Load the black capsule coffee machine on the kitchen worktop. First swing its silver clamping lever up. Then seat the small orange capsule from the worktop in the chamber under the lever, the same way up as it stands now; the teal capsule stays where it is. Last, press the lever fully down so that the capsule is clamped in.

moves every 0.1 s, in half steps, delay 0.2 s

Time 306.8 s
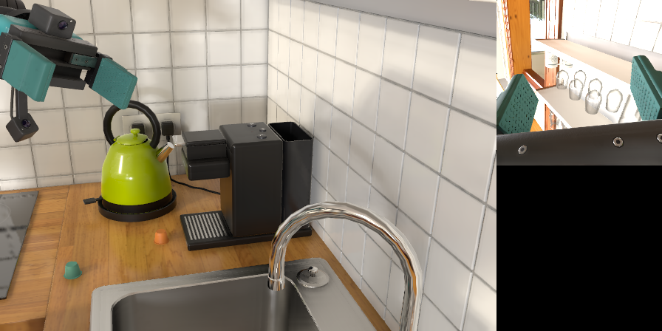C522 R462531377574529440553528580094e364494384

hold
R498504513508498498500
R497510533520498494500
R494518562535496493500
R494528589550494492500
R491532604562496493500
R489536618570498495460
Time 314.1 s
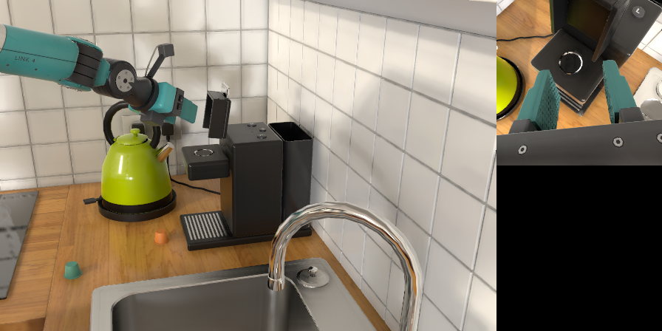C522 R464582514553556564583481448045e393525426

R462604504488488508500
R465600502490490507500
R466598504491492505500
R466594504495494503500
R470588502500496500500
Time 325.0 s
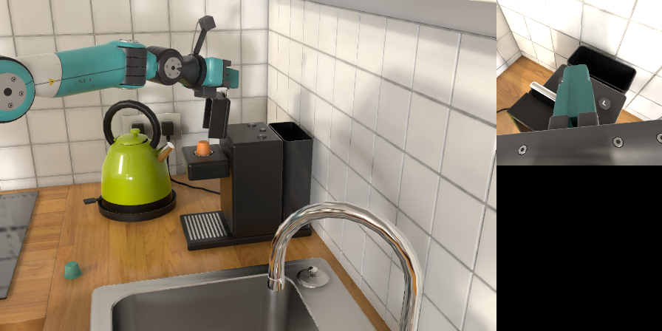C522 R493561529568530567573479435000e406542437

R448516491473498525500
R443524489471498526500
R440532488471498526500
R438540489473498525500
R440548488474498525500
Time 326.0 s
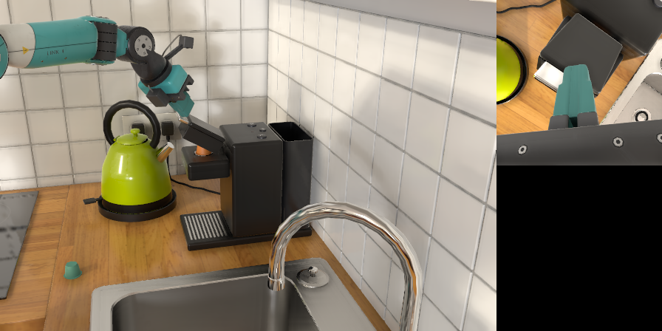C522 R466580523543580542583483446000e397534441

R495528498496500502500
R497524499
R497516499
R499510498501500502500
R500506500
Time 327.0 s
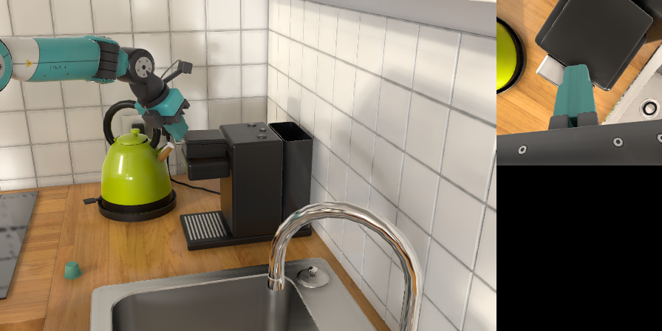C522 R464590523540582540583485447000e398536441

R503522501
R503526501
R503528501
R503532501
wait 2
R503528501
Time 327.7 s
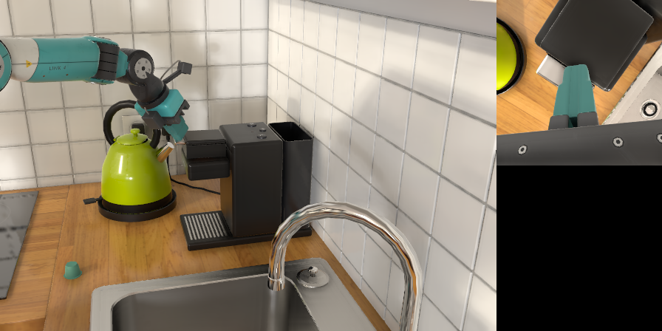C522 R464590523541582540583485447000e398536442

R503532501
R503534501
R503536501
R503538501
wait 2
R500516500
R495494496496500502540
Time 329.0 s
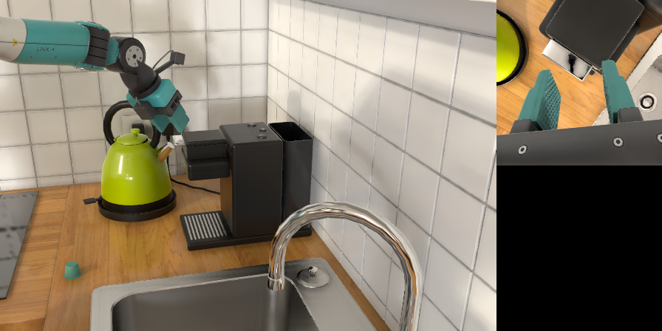C522 R458581517540583539583485447065e393521436

R474470475
R487486489
hold
hold
hold
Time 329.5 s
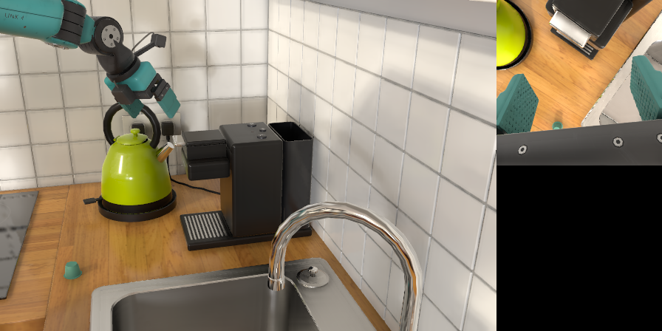C522 R452574511540583539583485447094e389511431

hold
hold
hold
hold
hold
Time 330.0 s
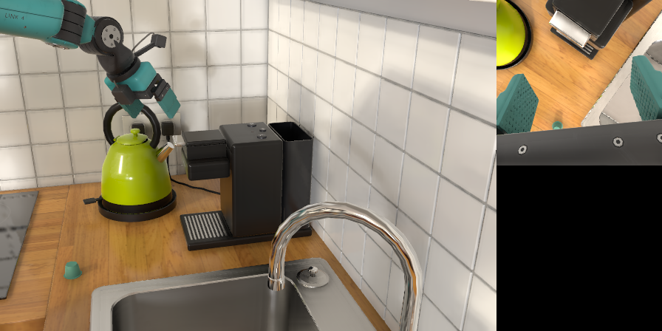C522 R452574512540583539583485447094e389511431

hold
hold
hold
hold
hold
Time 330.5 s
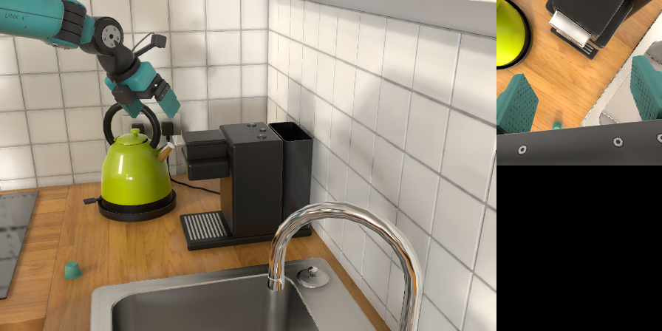C522 R452574512540583539583485447094e389511431

done
